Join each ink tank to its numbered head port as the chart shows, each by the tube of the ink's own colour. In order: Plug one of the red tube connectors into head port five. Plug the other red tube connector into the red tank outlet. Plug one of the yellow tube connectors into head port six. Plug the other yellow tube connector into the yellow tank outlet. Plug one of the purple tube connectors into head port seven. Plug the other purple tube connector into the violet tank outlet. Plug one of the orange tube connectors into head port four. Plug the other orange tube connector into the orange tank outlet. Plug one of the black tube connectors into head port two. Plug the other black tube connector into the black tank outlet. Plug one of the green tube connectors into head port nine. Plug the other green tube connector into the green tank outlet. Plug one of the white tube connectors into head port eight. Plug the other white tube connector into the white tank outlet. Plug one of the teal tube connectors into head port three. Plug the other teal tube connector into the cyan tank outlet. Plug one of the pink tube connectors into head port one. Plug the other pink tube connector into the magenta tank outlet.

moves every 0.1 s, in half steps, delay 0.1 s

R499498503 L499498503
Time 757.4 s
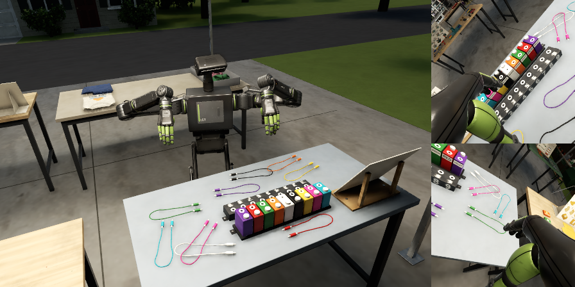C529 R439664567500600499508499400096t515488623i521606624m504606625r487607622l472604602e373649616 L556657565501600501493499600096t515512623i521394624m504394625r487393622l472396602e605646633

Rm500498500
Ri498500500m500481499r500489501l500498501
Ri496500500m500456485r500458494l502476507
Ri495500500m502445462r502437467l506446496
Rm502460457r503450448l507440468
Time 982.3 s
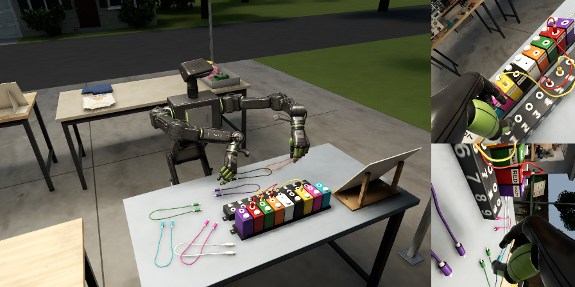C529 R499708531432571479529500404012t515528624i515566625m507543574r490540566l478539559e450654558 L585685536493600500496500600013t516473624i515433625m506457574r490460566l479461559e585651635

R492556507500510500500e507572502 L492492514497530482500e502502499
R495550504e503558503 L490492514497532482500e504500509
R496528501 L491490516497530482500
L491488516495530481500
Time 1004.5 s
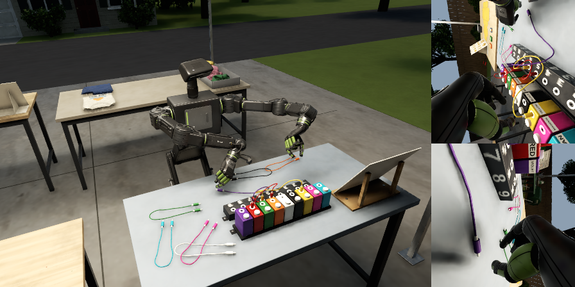C529 R495719540429571495507500400013t515527625i515567625m506544574r490540566l478539560e455660560 L588680536513570430598500518013t516473624i515433625m506457574r490460566l479461559e589662641

R507500497500530500500e538498528 L496498501
R507498497500530500500e537496531
R507498497500528500500e535500532
R506498498499524498500e533506526
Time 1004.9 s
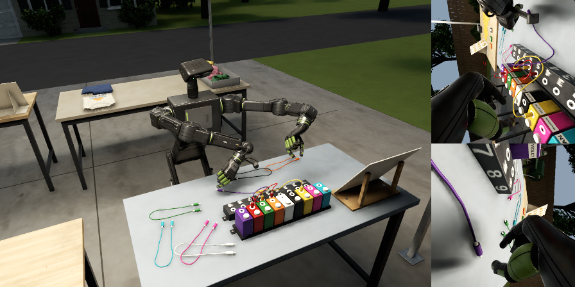C529 R497719540430570511484500401013t515527625i515567625m506544574r490540566l478539560e463659566 L588680536513570430598500518013t516473624i515433625m506457574r490460566l479461559e589662641

R504498499497518499500
R500498500498510501500
hold
hold
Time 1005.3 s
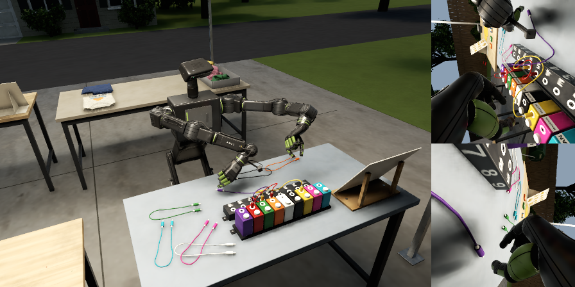C529 R499719540432571521471500404013t515527625i515567625m506544574r490540566l478539560e468661570 L588680536513570430598500518013t516473624i515433625m506457574r490460566l479461559e589662641

R497514503
R500530504
R500536504500498500500
R500530504e503532503 Le500500496
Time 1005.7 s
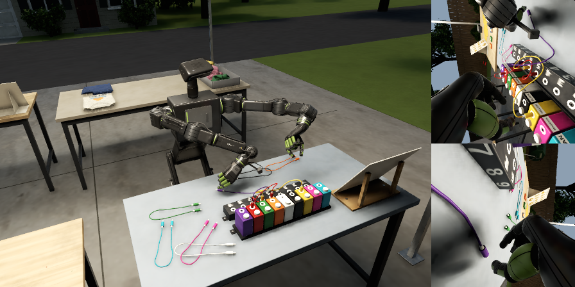C529 R499722540432570521471500404013t515527625i515567625m506544574r490540566l478539560e469663570 L588680536513570430598500518013t516473624i515433625m506457574r490460566l479461559e589662641

R497524503e503530503
R496518501e501526504
R496510501e501514504
hold
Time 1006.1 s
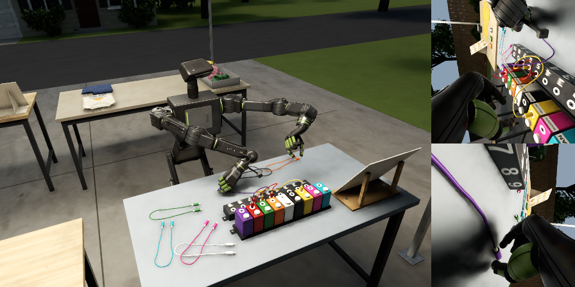C529 R499728540432570520471500404013t515527625i515567625m506544574r490540566l478539560e469669571 L588680536513570430598500518013t516473624i515433625m506457574r490460566l479461559e589662641

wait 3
R496500501
hold
hold
Rt501506499i500496500
Rt501506500
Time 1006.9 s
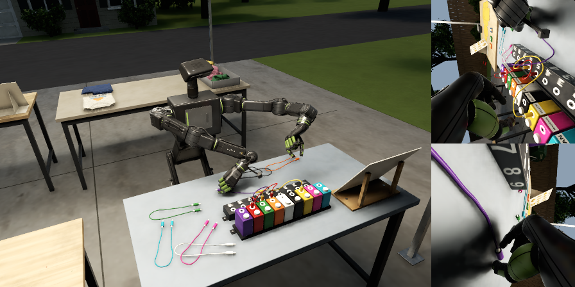C529 R499729541432570520471500404012t514528625i515567625m506544574r490540566l478539560e469669571 L588680536513570430598500518013t516473624i515433625m506457574r490460566l479461559e589662641

Ri500496500
Rt501504500i501495500
Rt501505500i501495500
Rt501505500i501494500
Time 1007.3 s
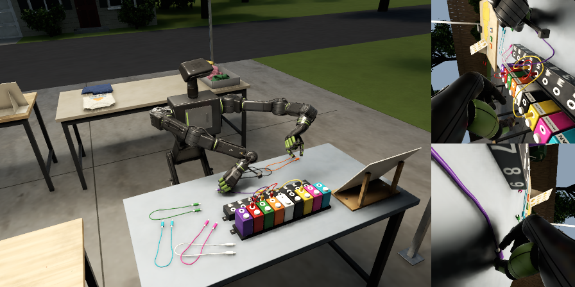C529 R499729540432570520471499404005t514534625i515563626m506544574r490540566l478539560e469669571 L588680536513570430598500518013t516473624i515433625m506457574r490460566l479461559e589662641

Rt501505500i501493500
Rt501500500
Rt501506498i501492497r500500499
Rt501512496i502487495m500500497r500500497l501501498
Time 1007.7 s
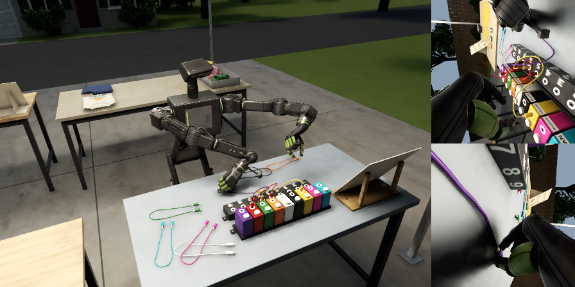C529 R499729540432570520471499404001t515536625i515560627m506544574r490540566l478539560e469669571 L588680536513570430598500518013t516473624i515433625m506457574r490460566l479461559e589662641

Rt502518493i503484493
Rt502517494m500500497r500500497l501500497
Ri503483494m500500497r500500497l501500498
Rm500500497l500500498
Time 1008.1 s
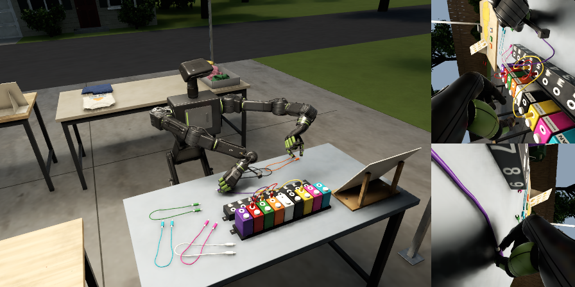C529 R499729540432570520471499404000t515538624i516560626m506544571r490540563l479539557e469669571 L588680536513570430598500518013t516473624i515433625m506457574r490460566l479461559e589662641

Rm500500497r500500497l500500498
hold
Rm500500497r500501497l500501498
hold
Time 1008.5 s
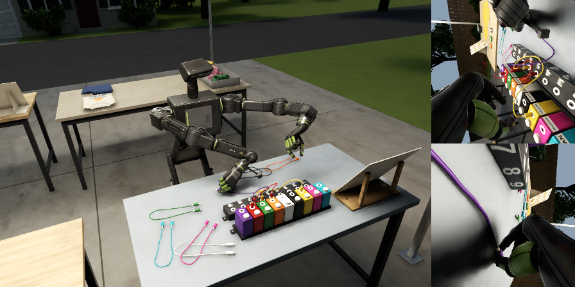C529 R499729540432570520471499404000t515538624i516560626m506544568r490540560l479539554e469669571 L588680536513570430598500518013t516473624i515433625m506457574r490460566l479461559e589662641

Rm500500497r500501498l500501498
R496496501 L496496500
R496480501m500500497r500501498l500501498 L487488488500504500500
R498460501501500497500t502514495i503486495m500501498e499464498 L476480475500508500500
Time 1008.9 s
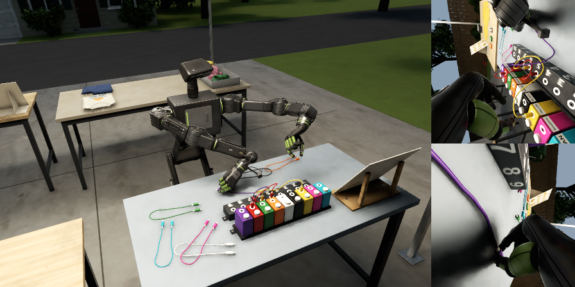C529 R499729541432570520471500404000t515538624i516559626m507544564r490541557l478541552e469669571 L588680536513571430598500518013t516473624i515433625m506457574r490460566l479461559e589662641

R498446494499500492500t501509497i501490497r500501499 L462470461500510500500
R498442488496500484500t501507498i501492498r499502500 L456464450500512500500
R497452480493500477500m500500501r499501500e466466472 L452462446500514500500
R498462473491500469500i501491497r500500501l501500501e455480466 L453464449499514498500
